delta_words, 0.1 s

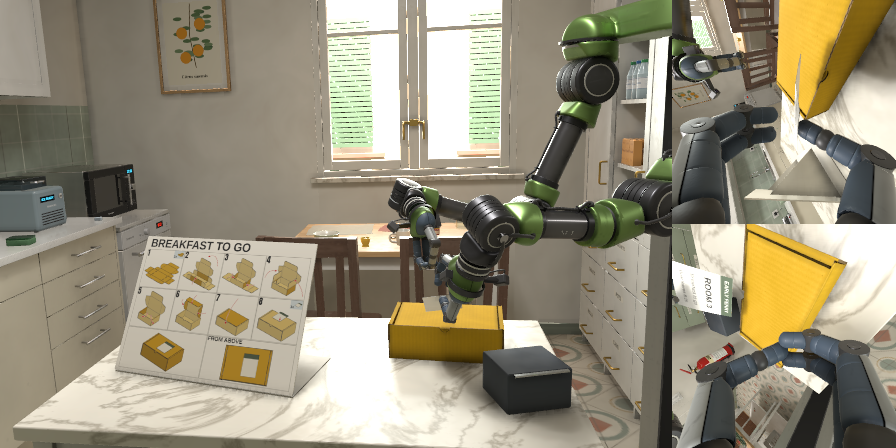R 212 360 1351, 12 83 -54, -19 55 81, 0, tips 0 -5 129, 12 4 130, -12 4 130. L 197 351 1137, -20 46 86, -12 86 -49, 18, tips 0 21 129, 12 -15 130, -12 -15 130. Base. Camera 1381, -1 18 98, 100 4 0

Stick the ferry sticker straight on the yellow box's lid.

R right 18 down 18 near 3 tipaway 3 ccw 9 tipleft 1 open 1t500501499i500499500m500500500 L right 2 up 1 away 8 close 4t500500500i500505500m500505500 B500500500
